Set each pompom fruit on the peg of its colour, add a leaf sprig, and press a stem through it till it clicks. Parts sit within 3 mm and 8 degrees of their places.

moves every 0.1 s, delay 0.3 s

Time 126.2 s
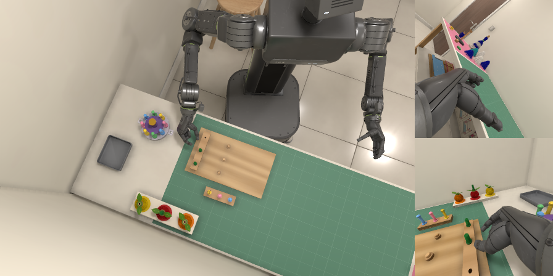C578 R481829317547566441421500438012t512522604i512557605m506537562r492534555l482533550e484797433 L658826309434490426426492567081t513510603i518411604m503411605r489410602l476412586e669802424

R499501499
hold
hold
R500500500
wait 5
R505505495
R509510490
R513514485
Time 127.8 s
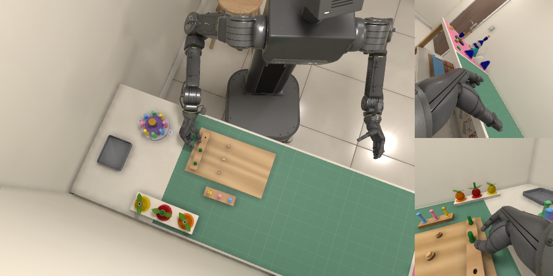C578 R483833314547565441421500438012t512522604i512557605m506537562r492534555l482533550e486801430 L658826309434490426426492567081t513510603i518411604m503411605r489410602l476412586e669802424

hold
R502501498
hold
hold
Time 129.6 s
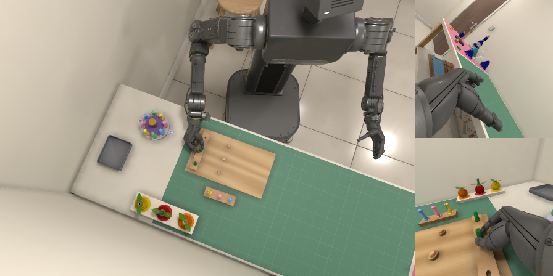C578 R487837310547566441421500438003t513527604i513548606m506537561r492534554l482533549e490806425 L658826309434490426426492567081t513510603i518411604m503411605r489410602l476412586e669802424

R496459496i501493498m500500497r500500498l500500498
R491456491500503500500
R484460484500510500500m500500498r500501498l500501498
R477469477500516500500
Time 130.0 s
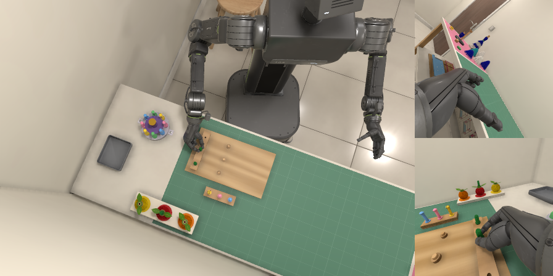C578 R487832310547566441421500438002t512527604i513547605m506537557r492534551l483533547e489805425 L658826309434489426426492567081t513510603i518411604m503411605r489410602l476412586e669802424

R471480471500522500500e512524459
R466488467500524500500
R463494464500526500500
R462496462500526500500
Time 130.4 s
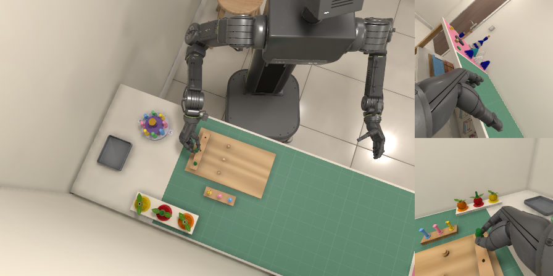C578 R482820305542566437417500445002t513528604i513548606m506537555r492535549l482534545e487807420 L658826309434490426426492567081t513510603i518411604m503411605r489410602l476412586e669802424

R462497461500526500500
R461497461500526501500
R461498461500527501500
R461498461500527501500
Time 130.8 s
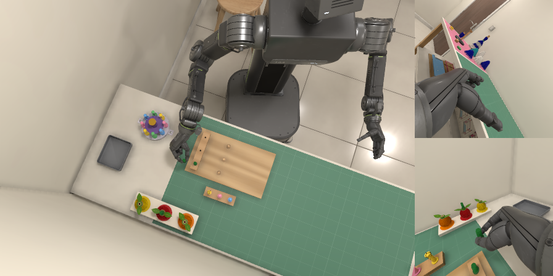C578 R470817294524566429405501469002t513528604i513548606m506537555r492535549l482534544e491814403 L658826309434490426426492567081t513510603i518411604m503411605r489410602l476412586e669801424

R462498460500527500500e510494435
R462497460500526500500
R462497460500526501500
R461497460500526501500
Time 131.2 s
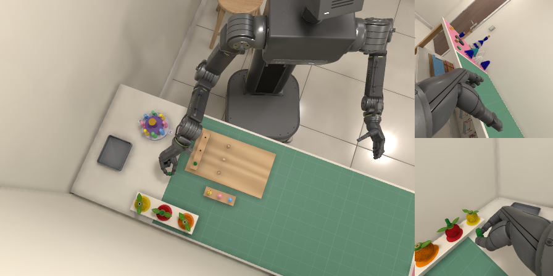C578 R459816283505566425400500494002t513528604i513548606m506537555r492535549l482534544e496817383 L658826309434490426426492567081t513510603i518411604m503411605r489410602l476412586e669801424

R462497460500526501500
R464498462500526501500
R467501465500525501500
R473506472500520501500
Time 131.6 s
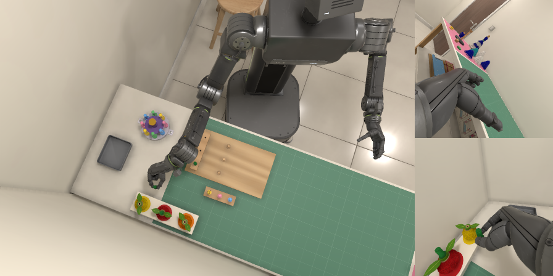C578 R444816268481566427403501526002t513528604i513548606m506537555r492535549l482534544e498812362 L658826309434490426426492567081t513510603i518411604m503411605r489410602l476412586e669802424

R481514481
R489517489500506500500
R495513496
hold
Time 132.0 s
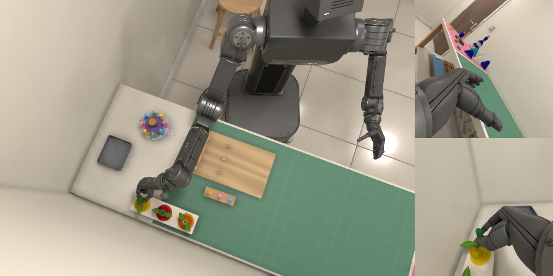C578 R432816257462566435414500551002t513528604i513548606m506537555r492535549l482534544e498799342 L658826309434490426426492567081t513510603i518411604m503411605r489410602l476412586e669802424

hold
hold
hold
hold
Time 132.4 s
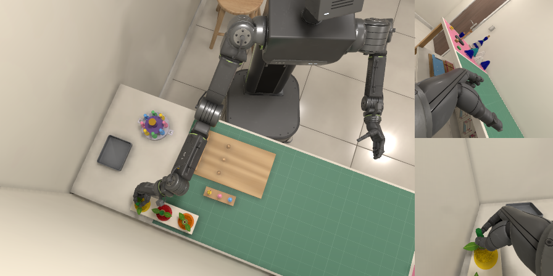C578 R429820254458566437417500556002t513528604i513548606m506537555r492535549l482534544e497794338 L658826309434490426426492567081t513510603i518411604m503411605r489410602l476412586e669802424

hold
R500499501
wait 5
R500499502499500499500
R500499502498500498500
R500502502498500498500
R500505502
R500507501
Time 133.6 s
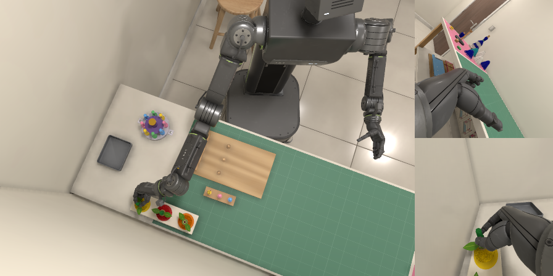C578 R429821254459566437417501555002t513528604i513548606m506537555r492535549l482534544e497794338 L658826309434490426426492567081t513510603i518411604m503411605r489410602l476412586e669802424

R500508501
R500507501
R500505501
R500503501
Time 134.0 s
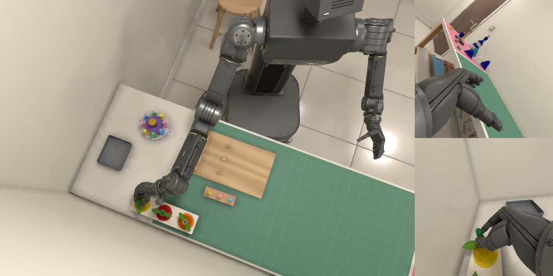C578 R429822254460565436417503555002t513528604i513548606m506537555r492535549l482534544e497794338 L658826309434490426426492567081t513510603i518411604m503411605r489410602l476412586e669802424

hold
hold
hold
Rt501506498i501495498m500500499
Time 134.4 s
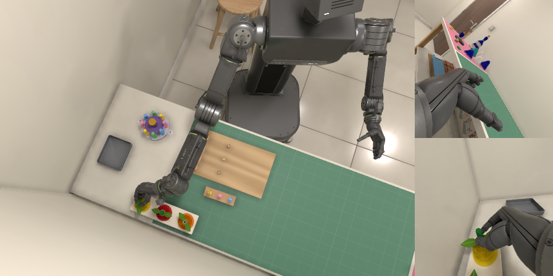C578 R429824254460565436417503555002t513528604i513548606m506537555r492535549l482534544e497794338 L658826309434490426426492567081t513510603i518411604m503411605r489410602l476412586e669802424

Rt500502499i500498499m500500499
Rt500499500i500501500m500500501
Rt500499500i500501500m500500501
Rt500498500i500502500
Rt500498500i500502500
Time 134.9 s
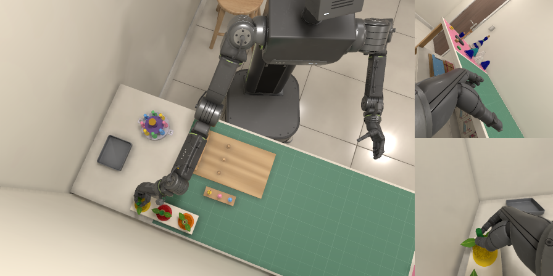C578 R429824254460566436417503555003t513527604i513548605m506537554r492535549l482534544e497794338 L658826309434490426426492567081t513510603i518411604m503411605r489410602l476412586e669802424

Rt500494500i499507500m500500501r500500501l500500501
Rt500495500i499507500m500500502l500499503
Rt500497500r500500502
Rm500500502l500500503
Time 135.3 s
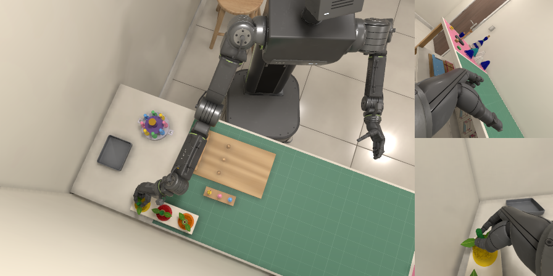C578 R429824254460566436417503555006t513525604i513551606m506537555r492535549l482534544e497794338 L658826309434490426426492567081t513510603i518411604m503411605r489410602l476412586e669802424

R500498501r500500502l500500502
R501491501m500500502
R501484501r499500502l500500501
R502479500m499500502l500500501
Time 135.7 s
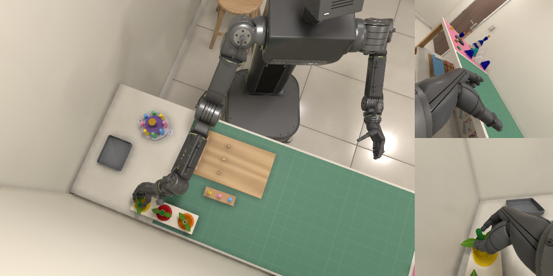C578 R429824254460566436417503555013t513521604i512557606m506537558r492535551l482533547e497794338 L658826309434490426426492567081t513510603i518411604m503411605r489410602l476412586e669802424

R503478499r500500502
R507483496m500500502r500500502
R511490494m500500502l501500501
R510497494
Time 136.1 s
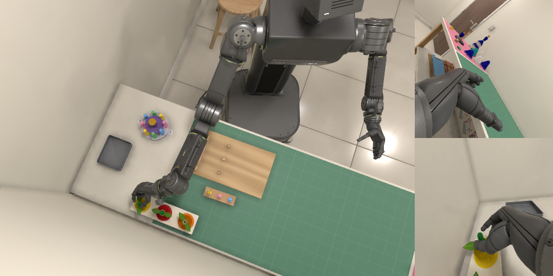C578 R429820254460566436417503555013t513521604i512557606m505537560r491535553l482533549e497794338 L658826309434490426426492567081t513510603i518411604m503411605r489410602l476412586e669802424

R507501496r500499501
R503505498m500500501
R501508499
R500511499
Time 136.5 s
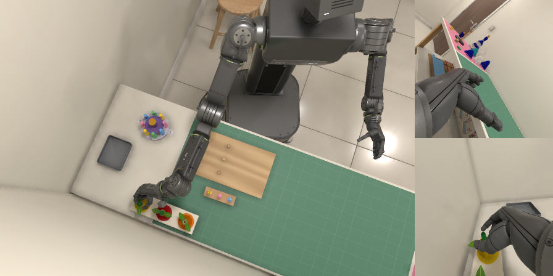C578 R432817252460566436417503555013t513521604i512557606m505537561r491535555l482533550e499793337 L658826309434490426426492567081t513510603i518411604m503411605r489410602l476412586e669802424

R499513499
R499515499500500499500
R498515498
R498514498
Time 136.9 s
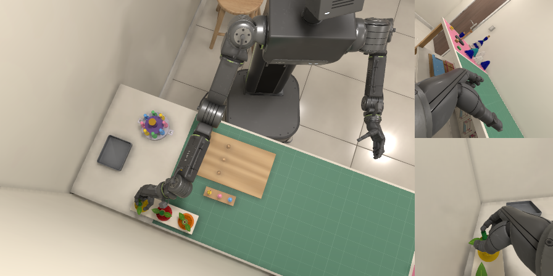C578 R433818252459565436417502555013t513521604i514556605m505537562r492534555l482533550e499793336 L658826309434489426426492567081t513510603i518411604m503411605r489410602l476412586e669801424

R498512498i498502500
R499506499i497502500
R500500500i496502500
R499495501i496502501
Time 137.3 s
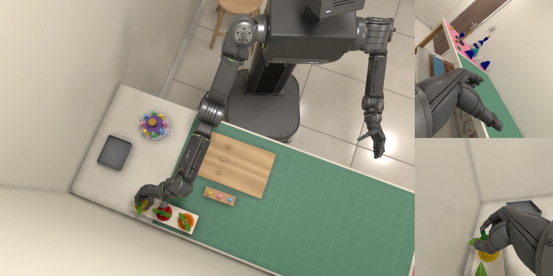C578 R432819252458564436417502556013t513521604i515556605m505537562r492534555l482533550e499792335 L658826310434489426426492567081t513510603i518411604m503411605r489410602l476412586e669802424

R497492503i496501501
R493494507
R489497510
R490506509i500499499
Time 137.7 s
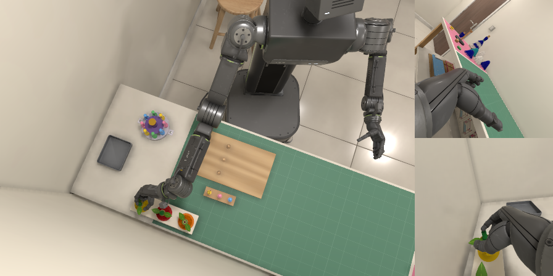C578 R432818251459565436417502555014t513521604i512558605m505537562r492534555l482533550e499793336 L658827309434490426426492567081t513510603i518411604m503411605r489410602l476412586e669802424

R493515506
R497520503i501499499
R499519502
R500513502
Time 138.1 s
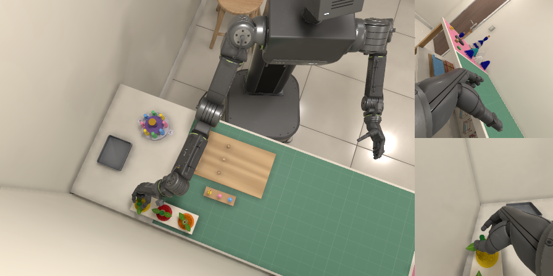C578 R430818254460565436417503555014t513521604i512558606m505537562r492534555l482533550e498794337 L658826309434490426426492567081t513510603i518411604m503411605r489410602l476412586e669802424

R500507502
hold
R500501501
hold
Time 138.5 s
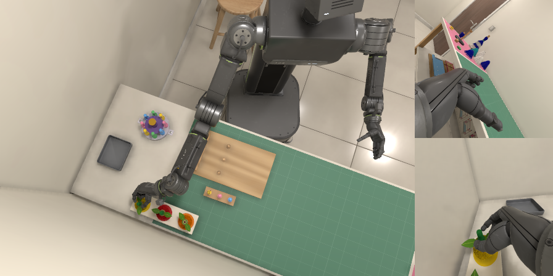C578 R429824254460565436417503555013t513521604i513557605m505537562r492534555l482533550e498794338 L658826309434490426426492567081t513510603i518411604m503411605r489410602l476412586e669802424

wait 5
Rt500505500i500497500
hold
hold
Rt500504500i500497500
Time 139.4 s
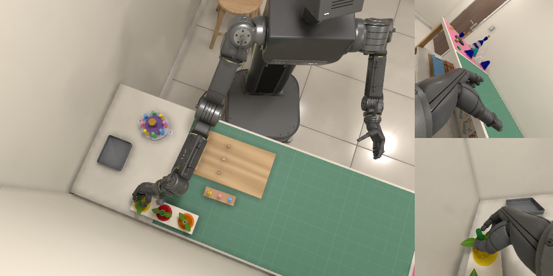C578 R429824254460565436417503555013t513521604i513557605m505537562r492534555l482533550e498794338 L658826309434490426426492567081t513510603i518411604m503411605r489410602l476412586e669802424

Rt500504500i500497500
Rt500504500i500497500
Rt500504500i500497500
Ri500496500
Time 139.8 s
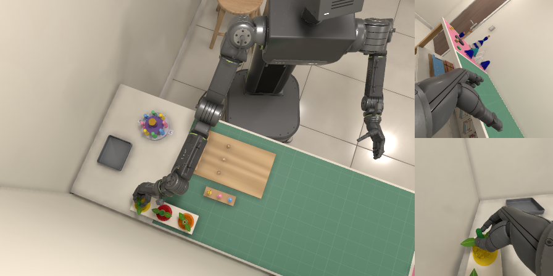C578 R429824254460565436417503555007t513526604i513554605m505537562r492534555l482533550e498794338 L658826309434490426426492567081t513510603i518411604m503411605r489410602l476412586e669802424

Rt500501500i499500500
Rt500505498i500496498m500500499r500500499l500500499
Rt500508497i501494498m500500497r500500497l500500498
hold
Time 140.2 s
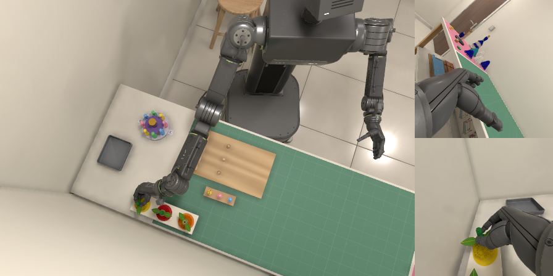C578 R429824254460565436417503555002t513529605i513551605m505537562r492534555l482533550e498794338 L658826309434490426426492567081t513510603i518411604m503411605r489410602l476412586e669802424

R500498501i501493498m500500497l500500498
R500497501m500500497r500500498l500500498
R500496501r500500498
R500496501m500500497r500500498l501500498
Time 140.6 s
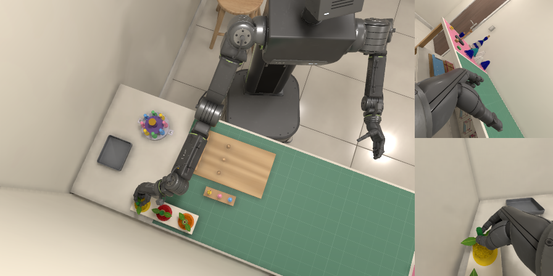C578 R429824254460565436417503555001t513531604i513551605m505537560r492534553l482533548e498794338 L658826309434490426426492567081t513510603i518411604m503411605r489410602l476412586e669802424

R500496501
Rm500500498r500501498l500501498
hold
hold
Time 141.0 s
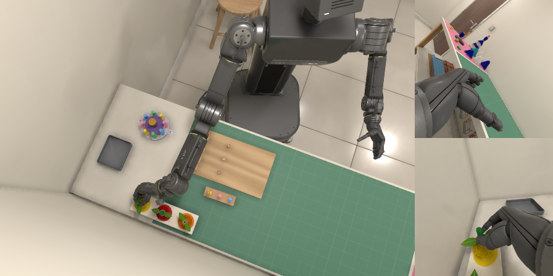C578 R429823254460565436417503555001t512531604i513551605m505537557r492534551l482533546e498794338 L658826309434490426426492567081t513510603i518411604m503411605r489410602l476412586e669802424

hold
Rt501506498m500500499r500501499l500500499
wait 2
R500500501500493500500
R499500502500486500500
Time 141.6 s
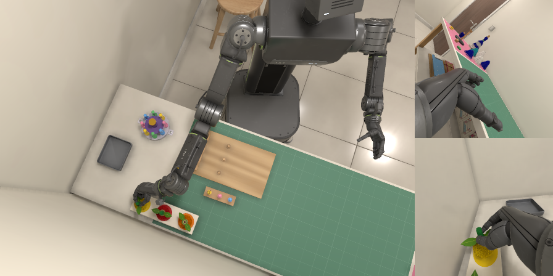C578 R429823254460565436417503555001t512531604i513551605m506537555r492535549l482534544e498794338 L658826309434490426426492567081t513510603i518411604m503411605r489410602l476412586e669802424

R498500503500480500500
R497500503500478500500e487516526
R497500503499477500500
R498500502499477500500
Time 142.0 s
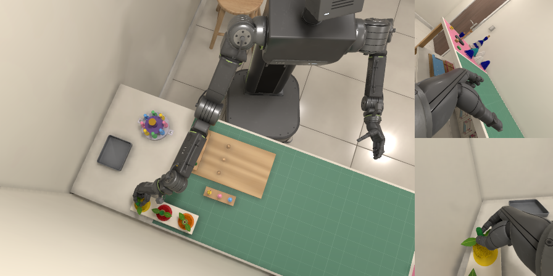C578 R429823254466566433412503548001t513531604i513551605m506537554r492535548l482534544e497796340 L658826309434490426426492567081t513510603i518411604m503411605r489410602l476412586e669802424

R498500502499477500500
R498499501500477500500
R497499501500477500500
R498499501500476500500
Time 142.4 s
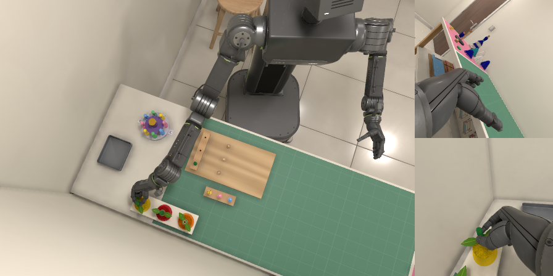C578 R429824254483566426403504525001t513531604i513551605m506537554r492535548l482534544e493801348 L658826309434490426426492567081t513510603i518411604m503411605r489410602l476412586e669801424

R498500501499476500500
R498499501499476500500
R497499501499477500500
R497499501500477500500
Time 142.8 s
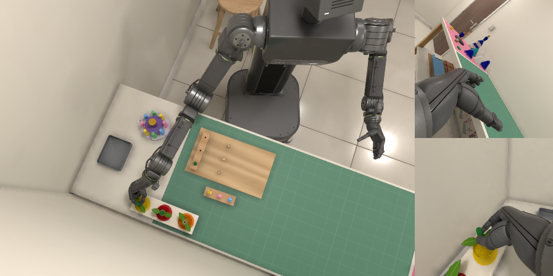C578 R429824254503566425400504500001t513531604i513551605m506537554r492535548l482534544e487801354 L658826309434490426426492567081t513510603i518411604m503411605r489410602l476412586e669801424

R497500501500477500500
R497500501500477500500
R497500501500477500500
R497499501500478500500
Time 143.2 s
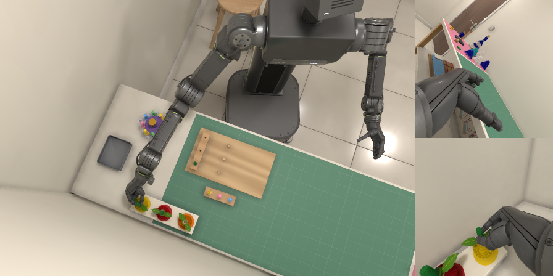C578 R429824254522566428404503474001t513530604i513551605m506537554r492535548l482534544e479798358 L657826309434490426426492567081t513510603i518411604m503411605r489410602l476412586e669801424

R498499501500484500500
hold
hold
hold
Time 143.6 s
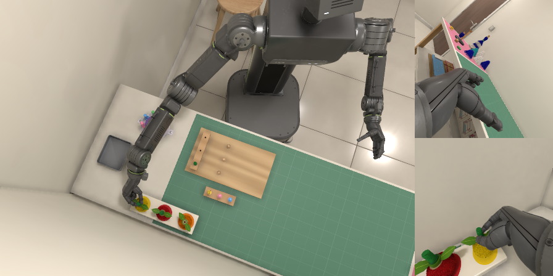C578 R428825254539566435413503451001t513530604i513550605m506537554r492535548l482534544e472791358 L657826309434490426426492567081t513510603i518411604m503411605r489410602l476412586e669801424

hold
hold
hold
hold
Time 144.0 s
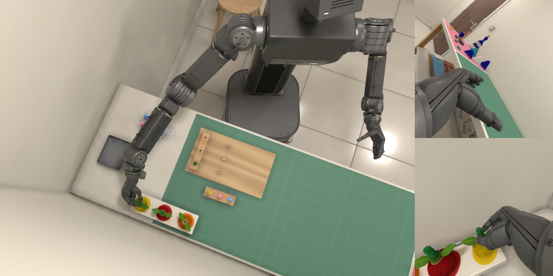C578 R428825254542566437415503447001t513530604i513550605m506537554r492535548l482534544e472789356 L657826309434490426426492567081t513510603i518411604m503411605r489410602l476412586e669801424

hold
R501498501
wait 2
R501499501
hold
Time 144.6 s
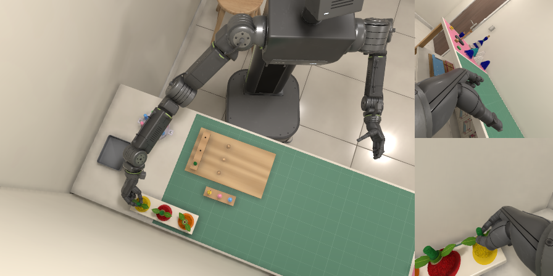C578 R428824254542566437415503447001t513530604i513550605m506537554r492535548l482534544e472789356 L657826309434490426426492567081t513510603i518411604m503411605r489410602l476412586e669801424

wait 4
Rt501503499i501497499
Rt501500500i500499500
Rt500499500i500501500
Rt500498500i500502500
Rt500498500i500503500
